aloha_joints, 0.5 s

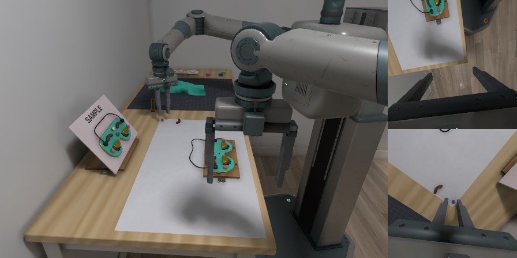R joints 102 42 -111 103 -84 75 -48, 601 -236 52, -1 1 -100, 96 29 -1, 28. L joints 125 74 -113 121 -77 94 -57, 457 424 183, 0 0 -100, -97 24 0, 128. Torso joints 621. Base. Camera 621 823 516, -13 -88 -47, -99 15 0
[2.182, 1.289, -1.975, 2.120, -1.337, 1.646, -1.003, 1.00, 1.781, 0.728, -1.945, 1.806, -1.459, 1.307, -0.832, 0.22, 0.621, 0.000, 0.000, 0.000]

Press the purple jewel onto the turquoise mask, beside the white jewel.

[2.182, 1.289, -1.975, 2.121, -1.337, 1.646, -1.002, 1.00, 1.750, 0.734, -1.952, 1.776, -1.488, 1.284, -0.880, 0.22, 0.621, 0.000, 0.000, 0.000]
